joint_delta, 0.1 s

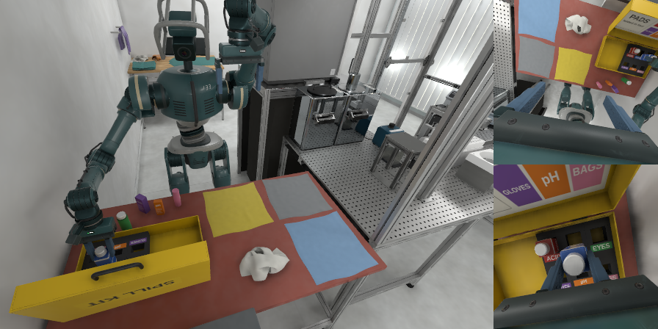R joints 43 35 -21 73 39 -92 6, 583 -381 146, 25 0 -97, -1 -100 0, 42. L joints 152 10 -132 61 -27 105 -145, 445 111 606, 0 0 -100, 0 -100 0, 110. Torso joints 480. Base. Camera 1117 -89 843, -75 26 -60, 30 95 4

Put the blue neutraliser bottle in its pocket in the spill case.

R532474484432484533481488 L500500500501500500500500
